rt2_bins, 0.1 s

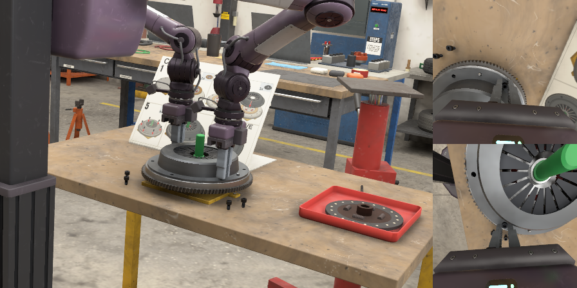R 353 -206 872, 0 0 -100, 99 11 0, 12. L 464 8 872, 0 0 -100, 99 12 0, 12. Base. Camera -868 -918 1296, 83 50 -24, 53 -84 9

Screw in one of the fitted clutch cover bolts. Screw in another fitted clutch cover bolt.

0 127 128 128 128 128 88 254 128 127 128 128 128 88 255 128 128 128
